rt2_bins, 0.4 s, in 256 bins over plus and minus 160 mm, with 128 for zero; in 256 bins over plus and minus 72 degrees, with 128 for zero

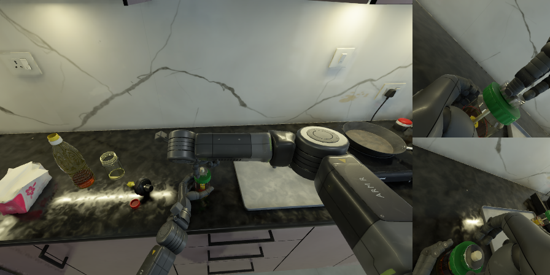R 477 -15 143, 0 0 -100, 79 -61 0, 51, tips 15 13 124, 24 79 125, 6 79 125, -10 40 65, -22 39 58. L 479 -14 63, 57 -81 -12, -82 -57 0, 69, tips 15 -5 124, 21 -88 126, 4 -88 125, -12 -89 122, -28 -92 108. Base. Head -3 40. Camera 77 -4 625, 76 -4 -64, -5 -100 0

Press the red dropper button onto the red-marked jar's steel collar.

0 127 103 161 128 128 138 122 128 128 128 128 128 128 128 128 128 128 128 128 128 128 130 128 128 128 128 128 128 71 128 128 128 128 128 128 128 128 128 128 128 128 128 128 128 128 128 128 128 128
